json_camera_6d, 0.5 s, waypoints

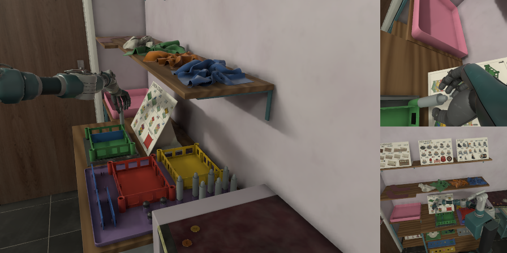R -375 -92 1590, 15 92 36, 14 -38 91, 36, tips 15 21 124, 22 72 125, 4 73 125, -13 70 121, -28 71 110. Base. Camera 679, 1 -92 -38
{"arm": {"position": [-0.375, -0.092, 1.590], "rotation": [-0.979, 0.083, 0.188, 0.143, -0.383, 0.913], "gripper": 0.036, "thumb": [0.015, 0.021, 0.124], "index": [0.022, 0.072, 0.125], "middle": [0.004, 0.073, 0.125], "ring": [-0.013, 0.070, 0.121], "little": [-0.028, 0.071, 0.110]}, "base": [0.000, 0.000, 0.000]}

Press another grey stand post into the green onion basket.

{"arm": {"position": [-0.285, -0.062, 1.422], "rotation": [-0.864, -0.082, 0.497, 0.491, -0.360, 0.793], "gripper": 0.041, "thumb": [0.015, 0.019, 0.124], "index": [0.022, 0.075, 0.125], "middle": [0.004, 0.075, 0.125], "ring": [-0.013, 0.075, 0.121], "little": [-0.028, 0.078, 0.110]}, "base": [0.000, 0.000, 0.000]}
